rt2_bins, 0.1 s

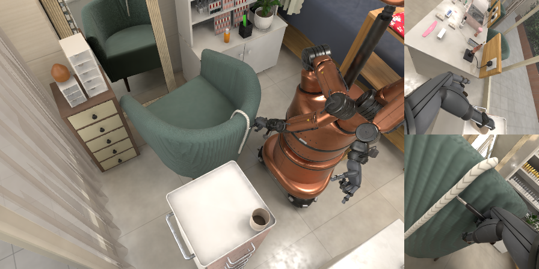R 339 -161 649, 21 -19 -96, 6 -98 21, 0, tips 12 30 105, 19 38 45, 4 37 42, -10 36 44. L 438 387 1048, 98 4 -20, 17 -71 68, 61, tips 13 11 103, 13 -89 104, 5 -36 62, -8 -34 56. Camera 1000 491 1971, -25 -49 -84, -87 49 -3

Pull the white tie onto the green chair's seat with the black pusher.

0 129 128 121 128 131 128 254 128 128 128 128 128 128 128 128 128 128 128 128 128 128 128 128 128 128 62 128 128 128 128 128 128 128 128 128 128 128 128
